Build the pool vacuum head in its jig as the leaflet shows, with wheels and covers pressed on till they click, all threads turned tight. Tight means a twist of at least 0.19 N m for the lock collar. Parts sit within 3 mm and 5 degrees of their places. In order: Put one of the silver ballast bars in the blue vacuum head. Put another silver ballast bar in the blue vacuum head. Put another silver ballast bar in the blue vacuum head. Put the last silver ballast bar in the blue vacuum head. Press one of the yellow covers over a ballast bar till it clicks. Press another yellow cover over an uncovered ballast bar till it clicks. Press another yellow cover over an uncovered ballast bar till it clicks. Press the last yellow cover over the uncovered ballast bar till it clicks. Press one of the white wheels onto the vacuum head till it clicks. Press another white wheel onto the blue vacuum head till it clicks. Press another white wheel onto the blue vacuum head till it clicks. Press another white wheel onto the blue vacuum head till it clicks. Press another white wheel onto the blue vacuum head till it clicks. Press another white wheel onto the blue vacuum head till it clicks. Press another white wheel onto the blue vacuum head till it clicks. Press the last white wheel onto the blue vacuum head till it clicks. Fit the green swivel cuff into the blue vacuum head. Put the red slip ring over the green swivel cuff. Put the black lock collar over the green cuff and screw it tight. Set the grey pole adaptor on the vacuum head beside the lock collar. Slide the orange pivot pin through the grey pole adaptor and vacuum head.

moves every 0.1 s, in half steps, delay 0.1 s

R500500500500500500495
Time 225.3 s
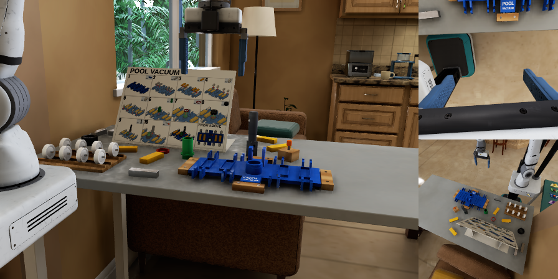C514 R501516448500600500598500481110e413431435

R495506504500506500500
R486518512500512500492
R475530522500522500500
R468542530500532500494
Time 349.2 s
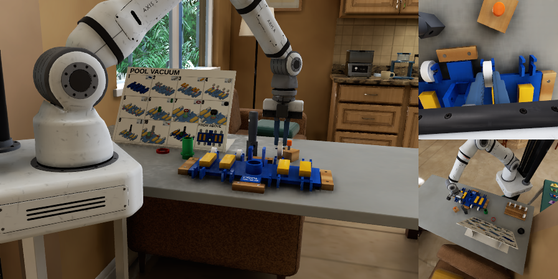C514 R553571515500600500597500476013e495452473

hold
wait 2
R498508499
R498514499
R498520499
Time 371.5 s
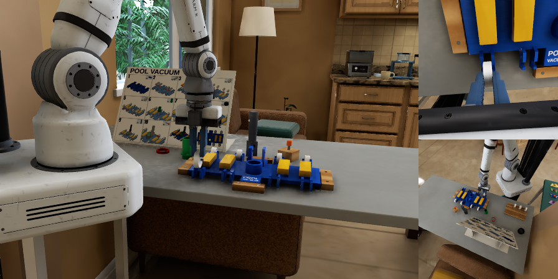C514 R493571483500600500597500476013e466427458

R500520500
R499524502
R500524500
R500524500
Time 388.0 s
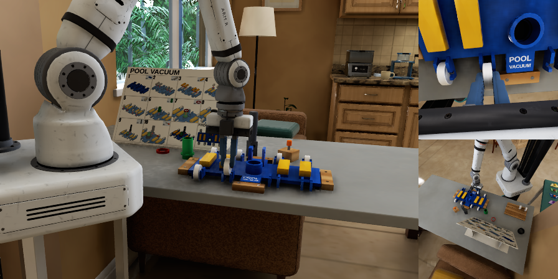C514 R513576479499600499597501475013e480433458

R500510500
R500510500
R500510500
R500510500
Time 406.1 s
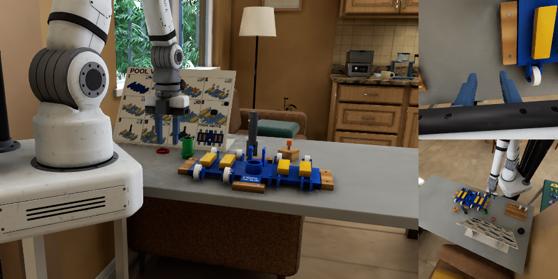C514 R469567500500600499597500475036e452425463

R388496532502498501500
R388498529
R388498525
R387496522
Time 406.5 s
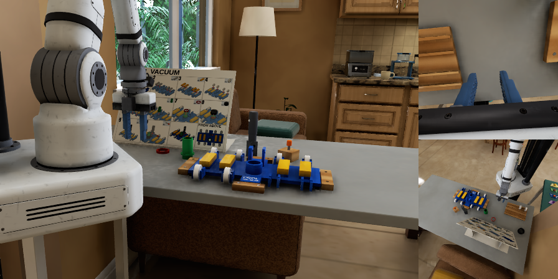C514 R442566507501600500597499476036e438424466

R385496518
R385498514
R384498511
R384498508
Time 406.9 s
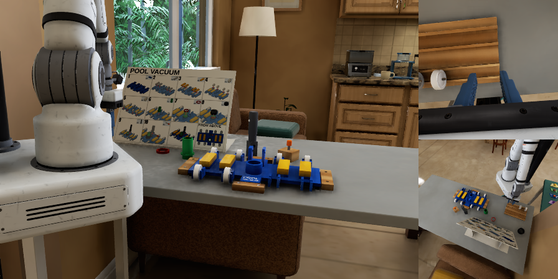C514 R421566510501600500597499476036e429424467

R386502505
R395508501
R426516500
R462522501
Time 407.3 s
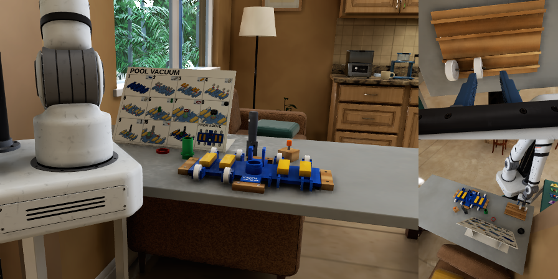C514 R397567511501600500597499476036e416427468

R487516502
hold
hold
hold
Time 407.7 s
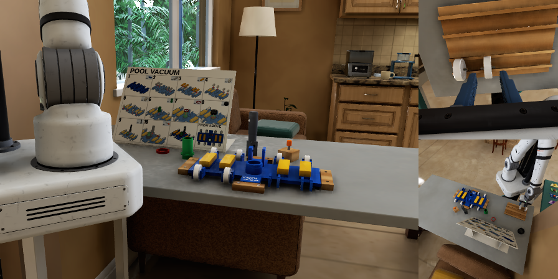C514 R396569511500600500597500476036e414428470

R500510500
R500522500500500500489
R500530500
R500532500
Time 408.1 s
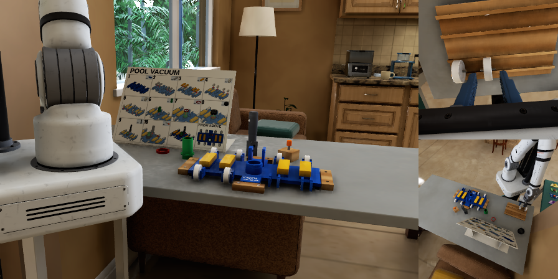C514 R396573511500600500597500476034e413430474

R500526500
R500516500
hold
hold
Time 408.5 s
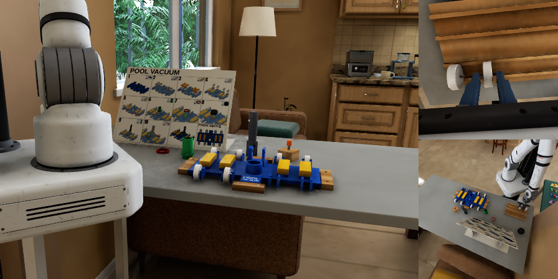C514 R396577511500600500597500476025e411432477

R500500500500500500475
R500500500
hold
hold
hold
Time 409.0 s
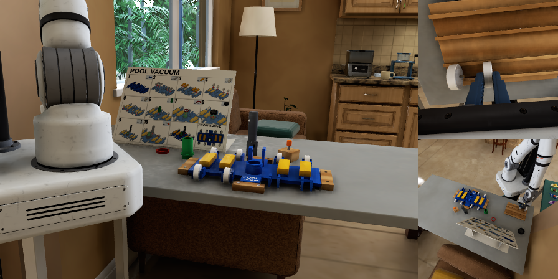C514 R396577511500600500597500476013e411432477

hold
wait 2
R503486499
R510472499
R543462498
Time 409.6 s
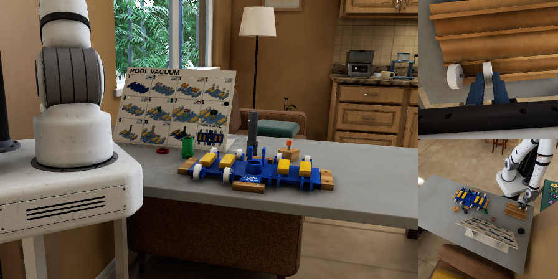C514 R396574511500600500597500476013e413431475

R581464497
R605472495
R612484492
R612490492
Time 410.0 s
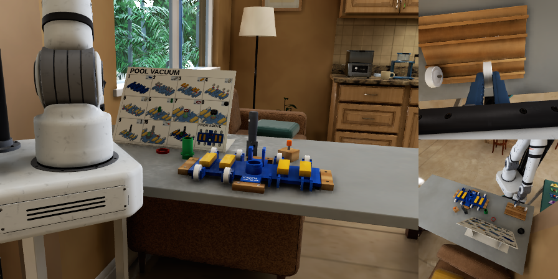C514 R416568510499600500597501476013e425426469

R613492490
R615492486
R613492485
R613492481
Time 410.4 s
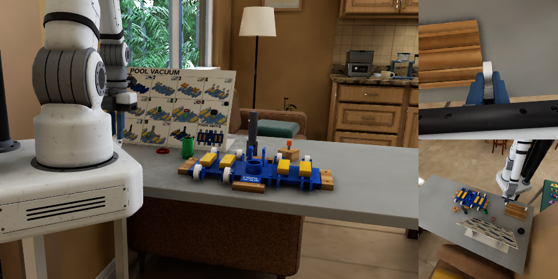C514 R440566507499600500597501476013e437424466

R613492478
R611492477
R612492475
R611492473
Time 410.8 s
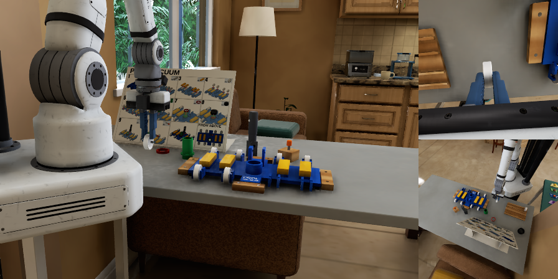C514 R461565503499600500597501476013e445423463

R611492470
R612492468
R611494466
R609496464
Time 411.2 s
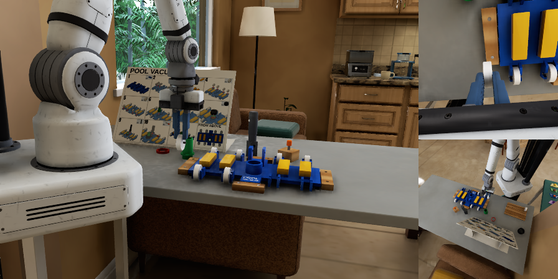C514 R484563497499600501597501476013e455424459

R608498462
R608498459
R607500456
R606500454
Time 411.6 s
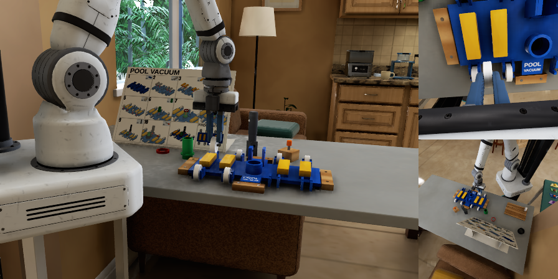C514 R509563487499600501597501476013e468427455

R605500453499500497500
R604504450
R601510450
R592524454
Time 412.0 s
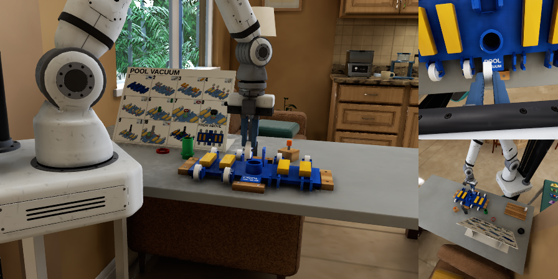C514 R528563478500600501597501476013e477429452

R577536460
R547538475
R518530490
hold
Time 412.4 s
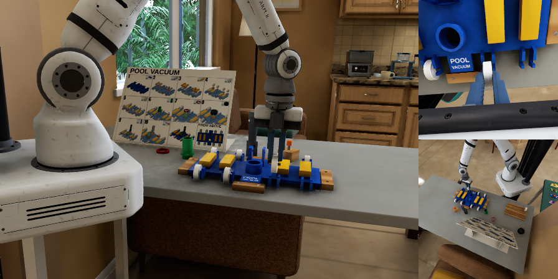C514 R542570471500600501597501476013e489436450

R499504502
hold
hold
R500504500
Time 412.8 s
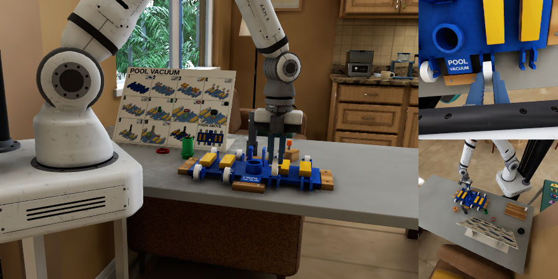C514 R542571471500600500597500476013e490437451

R498506499
R500510500
R500514500
R500518500
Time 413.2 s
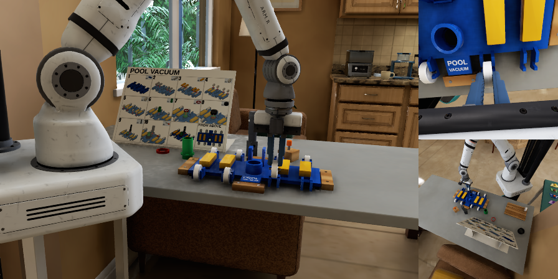C514 R542573471500600500597500476013e492438451

R500522500
R500522500
R500522500
R500522500
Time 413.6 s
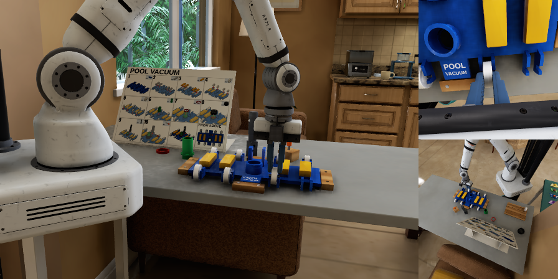C514 R542578471500600500597500476013e495441453

R498522499
R500518500
R500516500
R500518500
